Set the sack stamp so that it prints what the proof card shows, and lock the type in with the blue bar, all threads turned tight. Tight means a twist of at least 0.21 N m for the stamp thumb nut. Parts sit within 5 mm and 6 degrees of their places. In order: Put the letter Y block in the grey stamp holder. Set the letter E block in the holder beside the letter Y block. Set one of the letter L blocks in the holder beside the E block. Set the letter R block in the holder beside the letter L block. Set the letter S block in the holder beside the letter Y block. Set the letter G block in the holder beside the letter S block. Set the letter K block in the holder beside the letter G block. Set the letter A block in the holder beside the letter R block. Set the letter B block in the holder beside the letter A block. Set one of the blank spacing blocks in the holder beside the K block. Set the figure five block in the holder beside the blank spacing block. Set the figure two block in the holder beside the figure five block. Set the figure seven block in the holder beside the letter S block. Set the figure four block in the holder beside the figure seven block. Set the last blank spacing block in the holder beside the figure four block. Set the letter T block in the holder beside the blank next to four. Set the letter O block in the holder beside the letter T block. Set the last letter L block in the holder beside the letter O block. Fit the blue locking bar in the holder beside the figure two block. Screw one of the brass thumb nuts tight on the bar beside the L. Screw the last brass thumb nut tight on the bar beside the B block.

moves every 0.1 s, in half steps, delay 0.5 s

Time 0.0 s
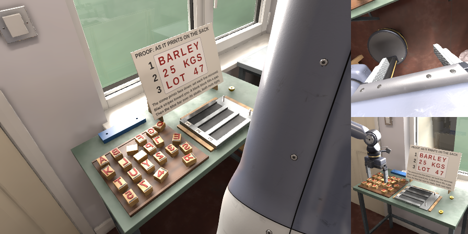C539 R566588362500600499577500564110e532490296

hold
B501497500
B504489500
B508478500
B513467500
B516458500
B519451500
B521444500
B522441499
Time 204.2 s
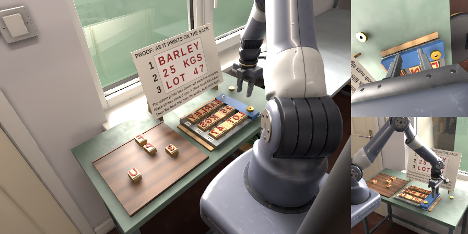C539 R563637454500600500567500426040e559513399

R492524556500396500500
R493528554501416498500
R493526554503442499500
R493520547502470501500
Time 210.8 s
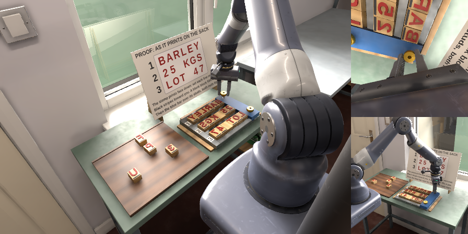C539 R543642461500600500405500530027e548520405

hold
hold
R501502498
R501506498
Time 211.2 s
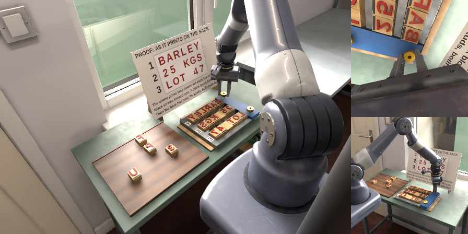C539 R543643461500600500405500530027e548521405

hold
R501500498500508500500
R501500498500546500500
R501500498500590500500
R501500498500608500500
R501500498500612500500
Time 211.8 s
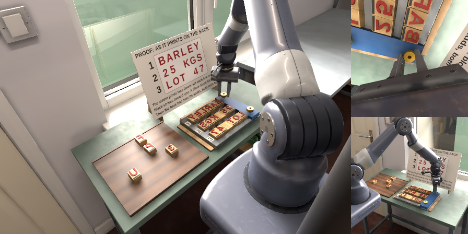C539 R543644461500600500405500530027e548521406

R501500498499614502500
R501500498499614502500
R501500498500612500500
R501500498500612500500
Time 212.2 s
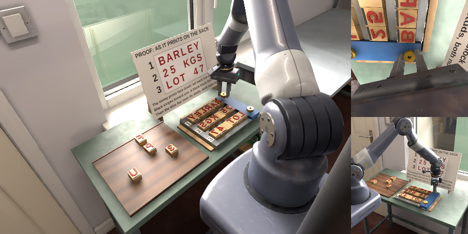C539 R543644461500600500421500561026e548521406

R501500498500614500500
R501500498500614500500
R499500497499616502500
R499500497499616502500
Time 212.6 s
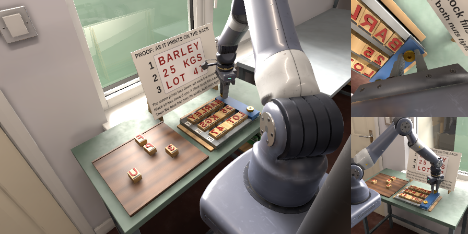C539 R543644461500600500493500600026e548521406

R499500497500612500500
R499500497499612502500
R499500497501614503500
R499500497500614500500
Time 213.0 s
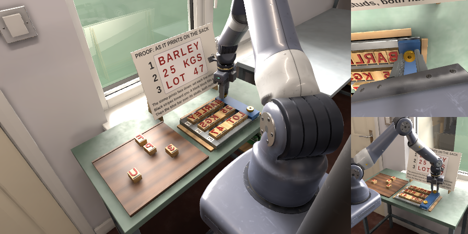C539 R543644461500600500569500572026e548521406

R499500497500616500500
R499500497501614503500
R499500497501614503500
R499500497499616502500
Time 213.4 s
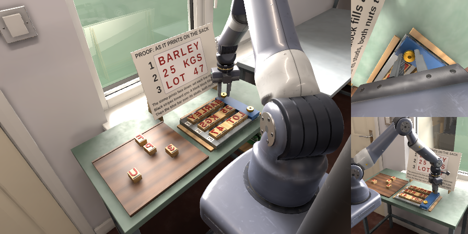C539 R543644461500600500600500495026e548521406

R501500498500614500500
R501500498500616500500
R501498498500612500500
R501498498500614500500
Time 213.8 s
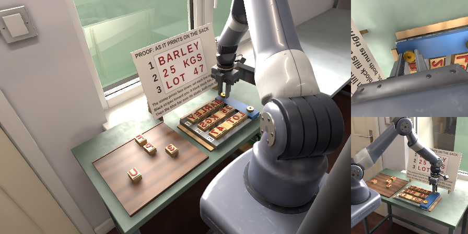C539 R543644461500600500562500422026e548521406

R501498498502612501500
R501498498502606501500
R501498498500568500500
hold
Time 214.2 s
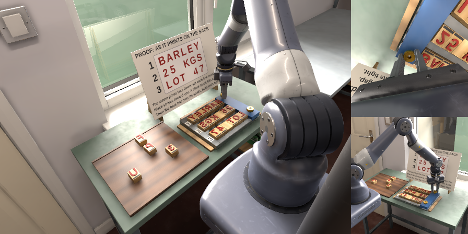C539 R543644461500600500471500404026e548521406

R501498498500504500500
hold
R501498498500500500510
R501498498500500500509
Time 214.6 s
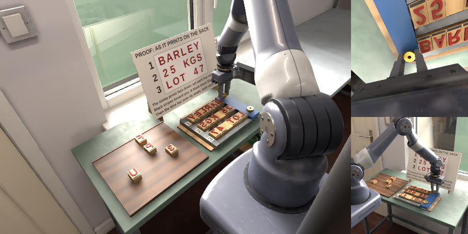C539 R543644461500600501416501446026e548521406

hold
hold
R498500499500492500500
R500498500500454500500
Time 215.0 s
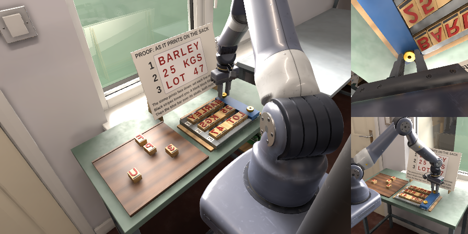C539 R543644461501600500410501456026e548521406

R501496498500412500500
R501496498500394500500
R501496498500390500500
R501498498500388500500
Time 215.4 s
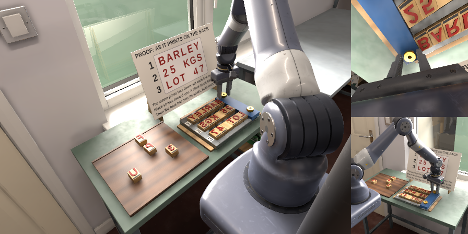C539 R543644461501600500410501456035e548521406

R501498498500390500500
R499500497500388500500
R498498499500388500500
R501498498500388500500
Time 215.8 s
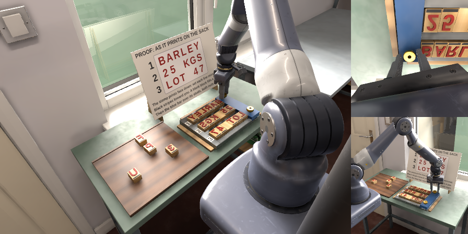C539 R543644461500600500455500411035e548521405

R501498498500392500500
R501500498500390500500
R500500500500390500500
R501498498500388500500
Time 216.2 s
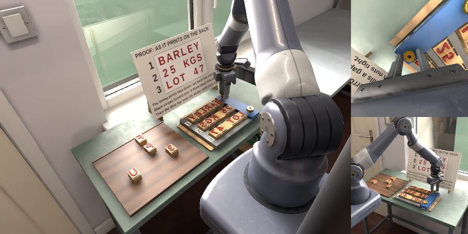C539 R543644461500600500545500411035e548521405

R501498498500388500500
R501498498503388499500
R501500498503390499500
R499498497500390500500
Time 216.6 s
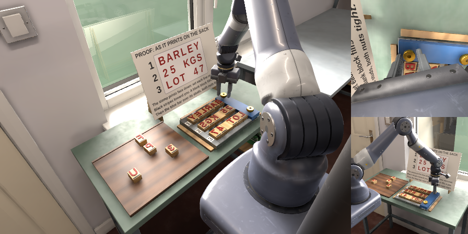C539 R543644461500600500592500462035e548521405

R498498499498390499500
R500498500500390500500
R501500498500388500500
R501500498501388498500
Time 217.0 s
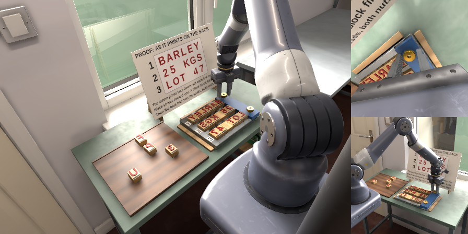C539 R543644461500600500590500543035e548521405

R501498498501390498500
R501498498500390500500
R501498498500394500500
R500498500502420501500
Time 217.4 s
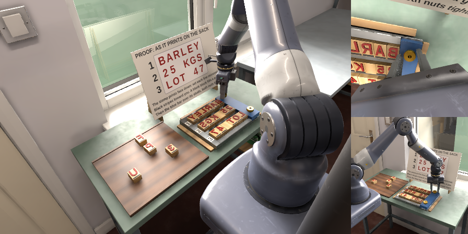C539 R543644461500600499530501596035e548521406

R500498500502452501480
R501500498500478500500
hold
hold
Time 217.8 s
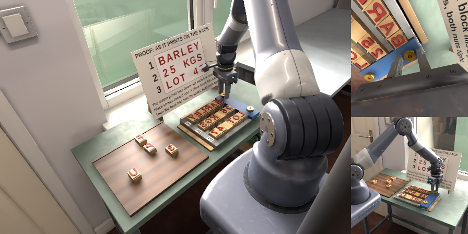C539 R543644461501600499450501587035e548521406

R501498498500508500500
R501498498500546500500
R501500498500590500500
R501500498500610500500
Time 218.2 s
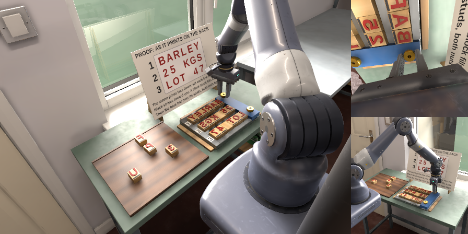C539 R543644461500600500425500566028e548521405

R501500498500612500500
R499500497499616502500
R499500497499616502500
R501500498500614500500
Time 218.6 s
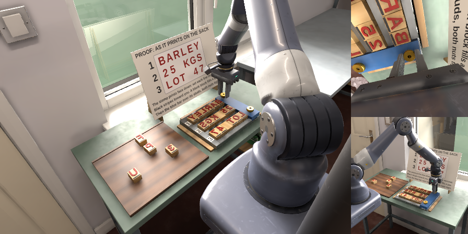C539 R543644461500600500443500582027e548521405

R501500498500614500500
R501500498499614502500
R501500498499614502500
R501500498500616500500
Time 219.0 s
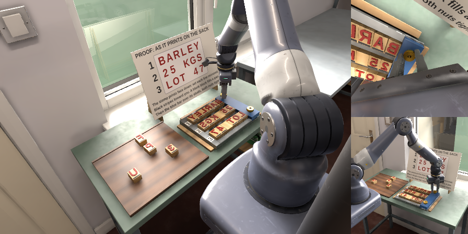C539 R543644461500600500533500594027e548521406

R501500498500612500500
R501500498499612502500
R501500498500616500500
R501500498500616500500
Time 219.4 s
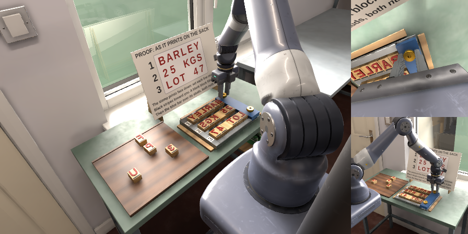C539 R543644461500600500589500546027e548521406

R501500498502614501500
R501500498502612501500
R501500498500614500500
R501500498499612502500
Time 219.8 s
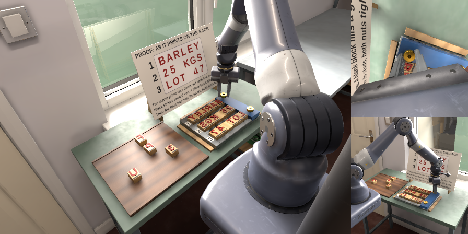C539 R543644461500600500593500464027e548521406

R501500498502616501500
R501500498500614500500
R501500498500612500500
R501500498500612500500
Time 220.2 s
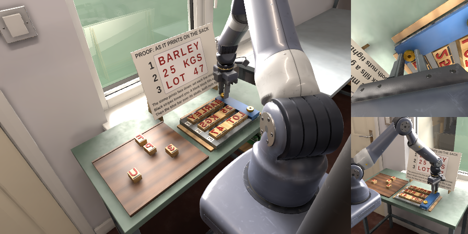C539 R543644461500600500535500406027e548521405

R501500498500608500500
R501500498500568500500
hold
hold
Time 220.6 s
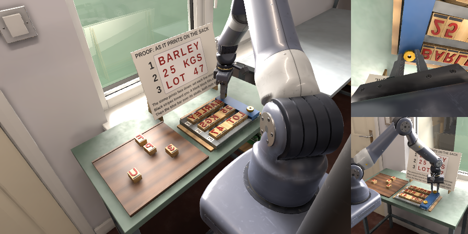C539 R543644461500600500452500412027e548521406

hold
R501498498500500500510
R501498498500500500508
hold
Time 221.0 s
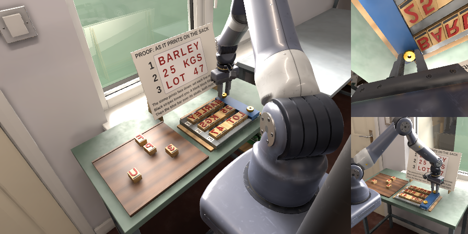C539 R543644461501600500410501456027e548521406

hold
R501500498500476500500
R501500498500432500500
R501498498500400500500
R500498500500390500500
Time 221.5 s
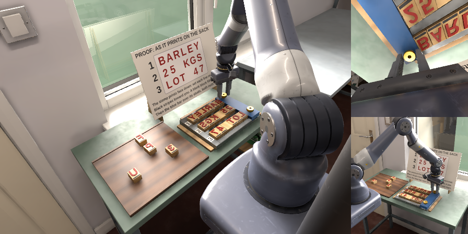C539 R543644461501600500410501456035e548521406

R500498500500390500500
R499498497500388500500
R499498497500388500500
R501500498500390500500
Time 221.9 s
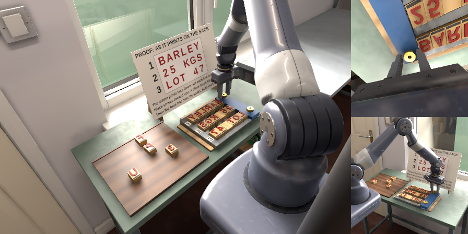C539 R543644461501600500422500437035e548521406

R500500500500390500500
R500498500500390500500
R501498498500388500500
R501498498500390500500
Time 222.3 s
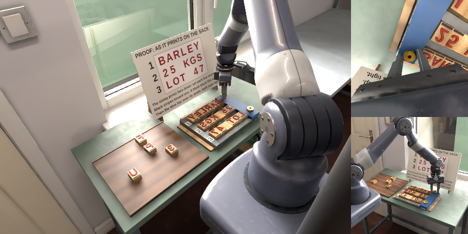C539 R543644461500600500494500400035e548521406

R501498498500390500500
R499498497500388500500
R501500498500388500500
R501500498500390500500
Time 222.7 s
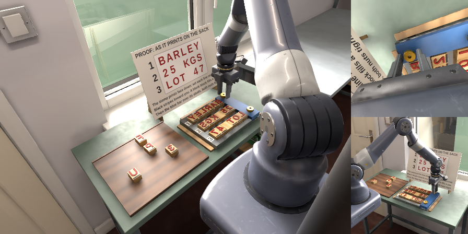C539 R543644461500600500576500436035e548521406

R501498498500390500500
R501498498500390500500
R500498500503388499500
R500500500503388499500
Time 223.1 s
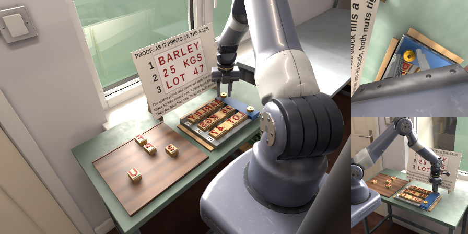C539 R543644461500600500600500503035e548521406

R499498497500388500500
R501498498500388500500
R501498498500390500500
R501500498501388498500
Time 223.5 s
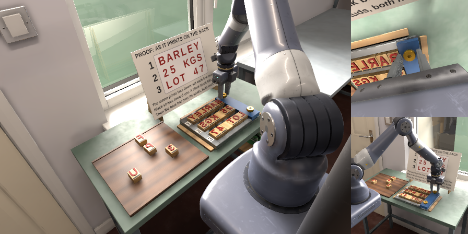C539 R543644461500600499558501582035e548521406

R500500500501406498500
R501498498500436500500
R501498498500466500480
hold
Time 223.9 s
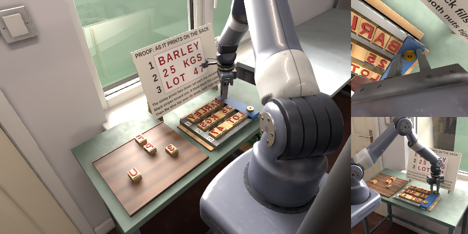C539 R543644461500600499489500599035e548521406

hold
hold
hold
hold
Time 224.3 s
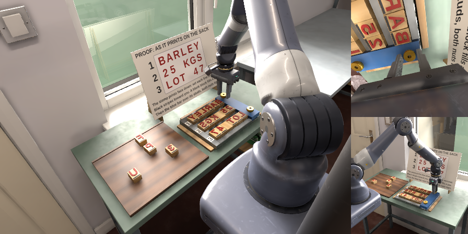C539 R543644461500600500429501571035e548521406

R499500497500526500500
R499500497500570500500
R499500497500602500500
R499500497499610502500
R499500497499612502500
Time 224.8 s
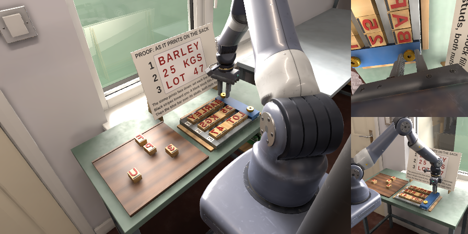C539 R543644461501600500425501566026e548521406

R501500498500616500500
R501500498500614500500
R501500498499614502500
R501500498500614500500
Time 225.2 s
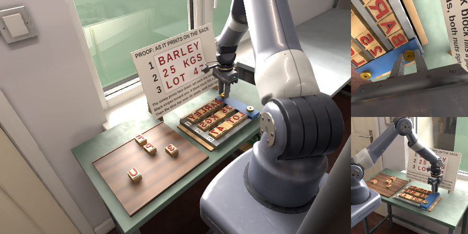C539 R543644461501600500462501592026e548521406

R501500498500614500500
R501500498502614501500
R501500498502614501500
R501500498499614502500
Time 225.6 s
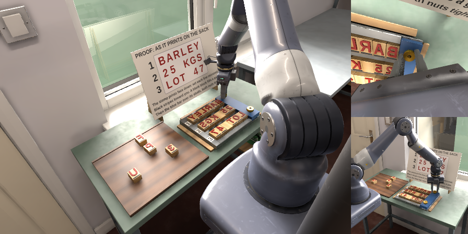C539 R543644461500600499544500590026e548522406

R501500498499612502500
R501500498500612500500
R501500498500614500500
R501500498502614501500
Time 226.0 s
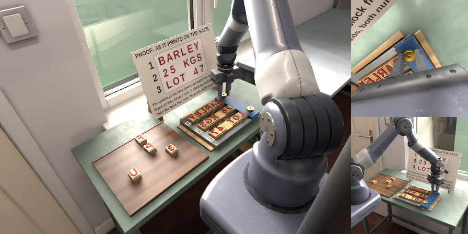C539 R543644461500600500597500526026e548521406

R501500498502616501500
R501500498500614500500
R501500498499612502500
R501500498500614500500
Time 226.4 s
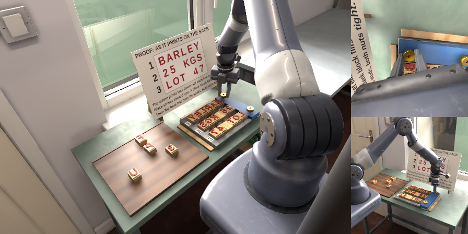C539 R543644461500600500583500445026e548521406

R501500498500616500500
R501500498500614500500
R501500498500614500500
R501500498500588500500
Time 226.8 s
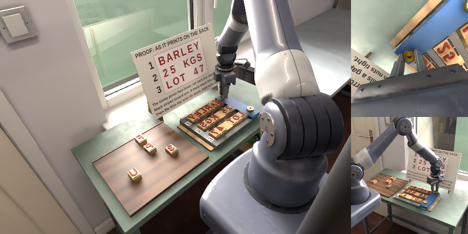C539 R543644461500600500514500401026e548521406

R501500498500542500500
hold
R501498498500502500500
hold
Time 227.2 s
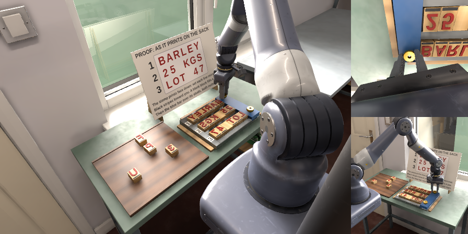C539 R543644461500600500426500432026e548521406

hold
R501498498500500500510
hold
hold
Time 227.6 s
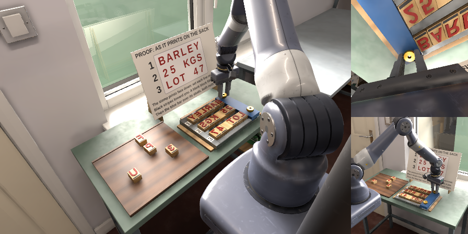C539 R543644461501600500410501456025e548521406

hold
R500500500500474500500
R500500500500430500500
R501498498500402500500
R501498498502392501500
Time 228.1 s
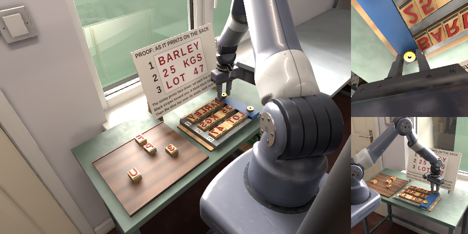C539 R543644461501600500410501457036e548521406

R501498498502390501500
R498498499500388500500
R498498499500390500500
R501500498500388500500
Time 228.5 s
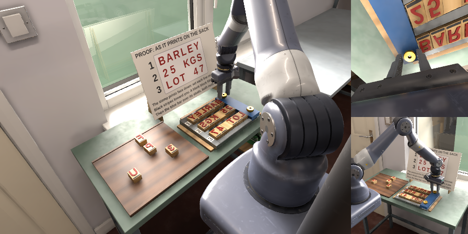C539 R543645461501600500429500429035e548522406

R501500498501388498500
R501498498501390498500
R501498498500390500500
R501498498500390500500
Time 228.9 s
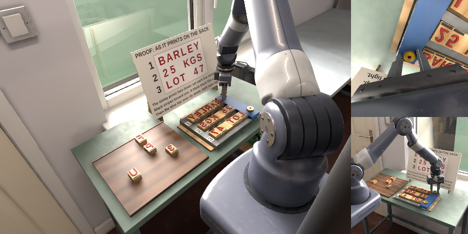C539 R543644461500600500493500400035e548521406

R500500500500390500500
R498500499500388500500
R501498498500390500500
R501498498501390498500
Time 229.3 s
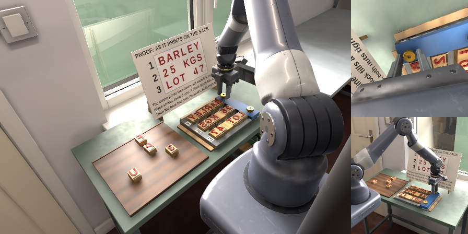C539 R543644461500600500569500428035e548521406

R501498498501390498500
R499500497500390500500
R501498498500390500500
R501498498500390500500
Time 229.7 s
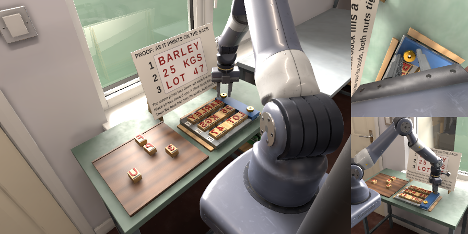C539 R543645461499600500600501502035e548522406

R501498498501388498500
R501500498501390498500
R500498500500392500500
R500498500500392500500
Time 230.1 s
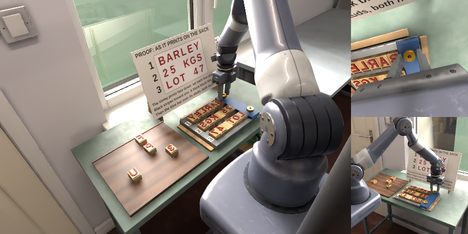C539 R543644461500600500566501575035e548522406

R501500498500390500500
R499500497500390500500
R501498498500408500500
R501498498500436500500
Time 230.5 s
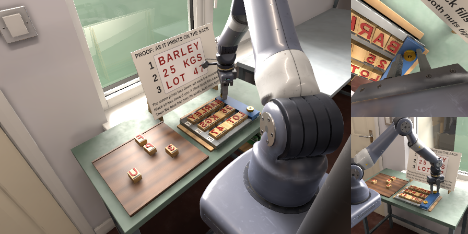C539 R543644461501600500490500599035e548522406

R501498498502464501480
R500498500502486501500
hold
R501498498
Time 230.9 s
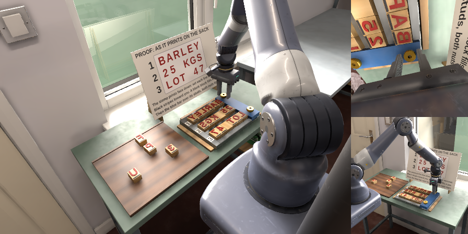C539 R543645461500600499421501561035e548522406

hold
hold
R501498498500526500500
R501498498500570500500
